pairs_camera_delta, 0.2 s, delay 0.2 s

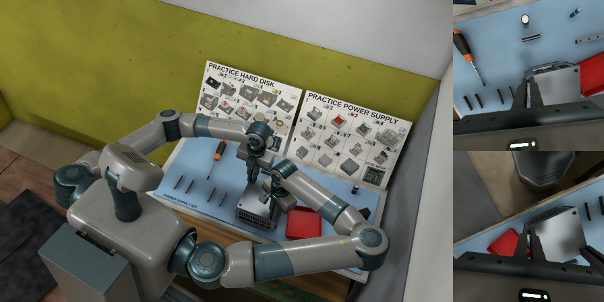R 169 232 1602, -5 63 78, -56 -66 50, 8. L 98 105 1701, -4 63 78, 89 37 -26, 8. Base. Camera 1496, 4 -63 -78

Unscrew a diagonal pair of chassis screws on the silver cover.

R: position x=+2 y=-1 z=+1 rotation rx=+0.7 ry=-7.5 rz=-10.0 grip=+10 | L: position x=+0 y=+0 z=+2 rotation rx=+0.4 ry=-8.1 rz=-9.8 grip=+15 | base forward=+0 left=+0 turn_left=+0.0
